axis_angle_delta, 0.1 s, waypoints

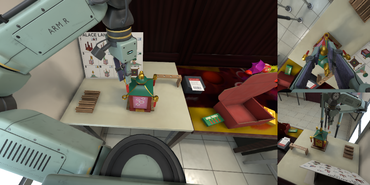R 516 75 283, 0 -1 -100, 73 69 0, 20. Base. Camera 231 6 546, 63 4 -78, 7 -100 0

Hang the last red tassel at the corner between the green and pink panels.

position: -0.1 1.5 -1.1; rotation: 0.29 0.10 -0.95 0.9; gripper: 1.0
base: 0.1 -0.1 0.0
